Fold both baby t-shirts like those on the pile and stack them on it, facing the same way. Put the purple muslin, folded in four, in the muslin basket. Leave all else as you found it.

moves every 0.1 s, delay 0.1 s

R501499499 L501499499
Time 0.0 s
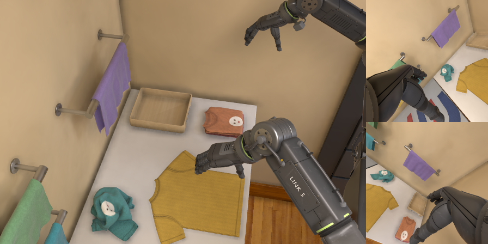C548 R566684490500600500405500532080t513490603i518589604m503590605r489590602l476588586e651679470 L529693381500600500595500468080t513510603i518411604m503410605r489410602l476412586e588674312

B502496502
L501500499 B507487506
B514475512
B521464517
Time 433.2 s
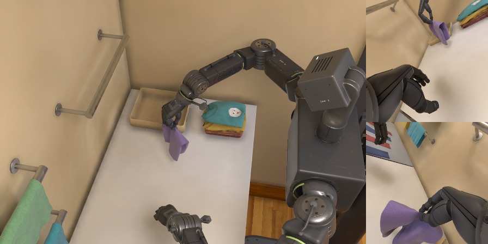C548 R494774490495600498409495460000t512530605i521539604m502539606r490538602l477540592e581731539 L496789396495600508554509416045t513490604i517433605m503432605r489432602l477430592e540731306

R502478538500510501500 L503484495500495500500
R502479540500511501500 L503483495501495501500
R503480542500512501500 L504482495501495501500
R503481544500513501500 L504481495501494501500
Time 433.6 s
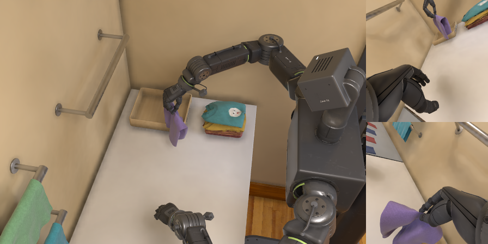C548 R494767504494600498404493472000t512530605i521539604m502539606r490538602l477540592e588727542 L497783394494599508559510420045t513490604i517433605m503432605r489432602l477430592e542729304

R504482545500513501500 L504480495501494501500
R504482547500514501500 L504479495501493501500
R504482548500514502500 L504478495502493501500
R504484549500514502500 L504477495502493502500
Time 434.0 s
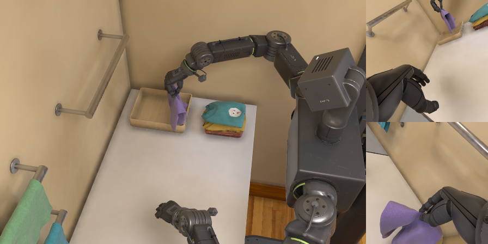C548 R495761520492600499401492488000t512530605i521539604m502539606r490538602l477540592e594725543 L498776393492599509565512425045t513490604i517433605m503432605r489432602l477430592e545727301

R504486548500514501500 L504478495502493502500
R505489544501514501500 L504479495501493501500
R505491540501514501500 L504480496501494501500
R505494535501512501500 L503482496501494501500
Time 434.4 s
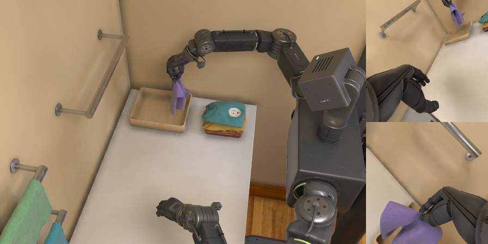C548 R496757537491600500401491505000t512530605i521539604m502539606r490538602l477540592e597724544 L499768391489599510571515431045t513490604i517433605m503432605r489432602l477430592e547725300

R506496531500509501500 L503484496501494501500
R506498526500507501500 L504486496501495501500
R505499522501506501500e504497501 L504488496501496501500
R505499518501505500500e502495501 L503490496501496501500
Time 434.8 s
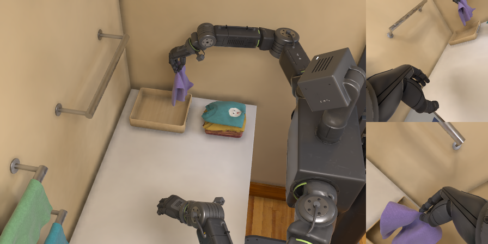C548 R497756547490599501402490515000t512530605i521539604m502539606r490538602l477540592e599723544 L500763390487599511575517436045t513490604i517433605m503432605r489432602l477430592e548724299

R504499514e502497500 L503491496501496501500
R503499509500502500500
hold
hold
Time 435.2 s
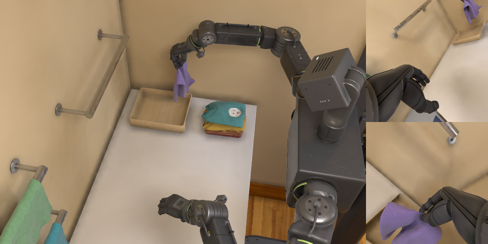C548 R498756551490599502402490518000t512530605i521539604m502539606r490538602l477540592e600722544 L501761389486598511577518439045t513490604i517433605m503432605r489432602l477430592e549723298

hold
hold
hold
hold
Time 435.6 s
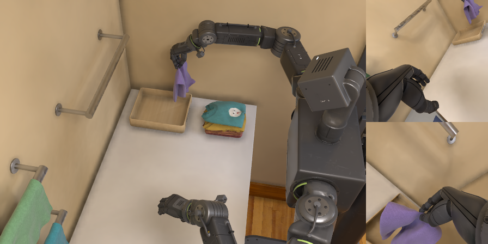C548 R498756551490599502402490518000t512530605i521539604m502539606r490538602l477540592e600722544 L501761389486598511577518439045t513490604i517433605m503432605r489432602l477430592e549723298

R501499498
hold
hold
hold
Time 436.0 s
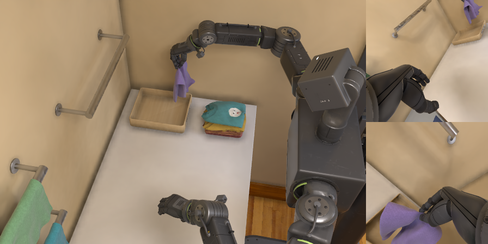C548 R498756551490599502402490518000t512530605i521539604m502539606r490538602l477540592e600722544 L501761389486598511577518439045t513490604i517433605m503432605r489432602l477430592e549723298

hold
hold
hold
hold
R501500499 L501500499
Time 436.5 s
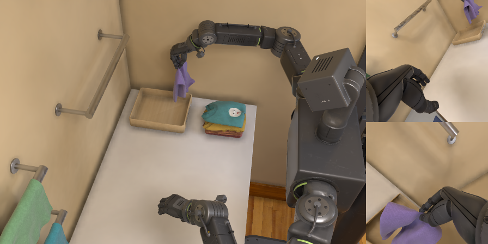C548 R498756551490599502402490518000t512530605i521539604m502539606r490538602l477540592e600722544 L501761389486598511577518438045t513490604i517433605m503432605r489432602l477430592e549723298

R501505499e499506500 L501505499e499503500
R501512499e499514500 L501513499e499511500
R501521499e499523500 L501522499e499521500
R501528499e499529500 L501529499e499529500
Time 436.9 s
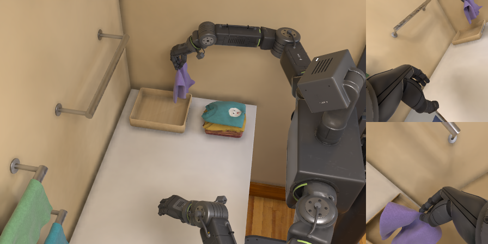C548 R498759551490599502402490518000t512530605i521539604m502539606r490538602l477540592e600726544 L501764389486598511577518439045t513490604i517433605m503432605r489432602l477430592e549727298

R501533499e499531500 L500534499e499531500
R501534499e499531500 L501534499e499531501
R501531499e499529500 L501531499e499530501
R502529500e499529500 L501529499e499529501
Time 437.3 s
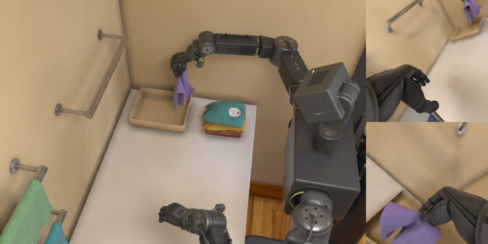C548 R498771551490599502402490518000t512530605i521539604m502539606r490538602l477540592e600737544 L501776389486598511577518438045t513490604i517433605m503432605r489432602l477430592e549737298

R501527500e499528500 L501527499e499528501
R501526499e499528500 L501527499e499528501
R501523499e498528500 L501523500e499527501
R501517499e498524500 L501517500e499523501
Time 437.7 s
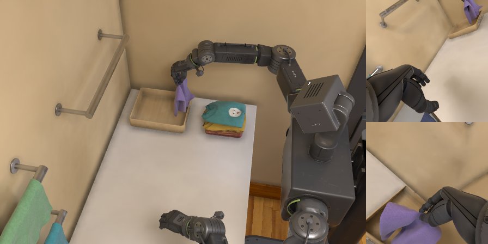C548 R498781551490599502402490518000t512530605i521539604m502539606r490538602l477540592e600747544 L501786389486598511577518439045t513490604i517433605m503432605r489432602l477430592e549747298

hold
L501503499
hold
hold
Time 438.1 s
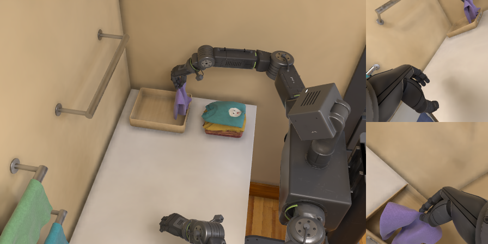C548 R498784551490599502402490518000t512530605i521539604m502539606r490538602l477540592e600750544 L501789389486598511577518438045t513490604i517433605m503432605r489432602l477430592e549751298

hold
hold
hold
R499502500
